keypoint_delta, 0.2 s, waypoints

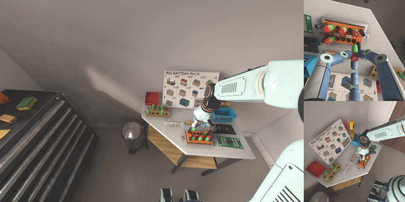R 265 532 317, -1 100 0, -91 -1 40, 13, tips 0 -15 146, 13 7 146, -12 7 146. Base. Camera 682, 0 72 69, 100 0 0

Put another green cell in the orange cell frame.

R500528500488500506513501495t500507496i490494495m510494494 B500500500
